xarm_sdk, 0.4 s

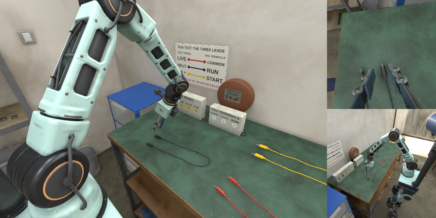R 466 186 75, -9 42 -90, 98 20 -1, 35. Base. Camera 47 -326 558, 58 64 -50, 71 -70 -7
arm.set_servo_cartesian([466.0, 185.6, 75.1, -179.4, -25.5, 101.3])
arm.set_gripper_position(214)
base.move(0.0, 0.0, 0.0)

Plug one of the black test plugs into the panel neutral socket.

arm.set_servo_cartesian([466.9, 184.9, 60.1, -179.5, -25.5, 101.2])
base.move(0.0, 0.1, 0.0)
